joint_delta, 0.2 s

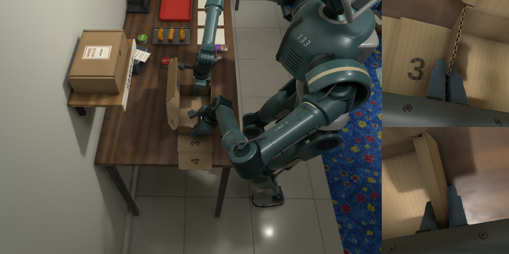R joints 85 25 -118 101 -114 61 -94, 446 -92 23, 21 0 -98, -1 -100 0, 9. L joints 75 35 -111 112 -146 68 -84, 451 119 28, 49 0 -87, -1 -100 0, 3. Torso joints 409. Base. Camera 442 764 1078, 2 -54 -84, -100 0 -2

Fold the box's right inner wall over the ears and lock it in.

R494506480545365506601497 L500503499495508490491503 B500500500
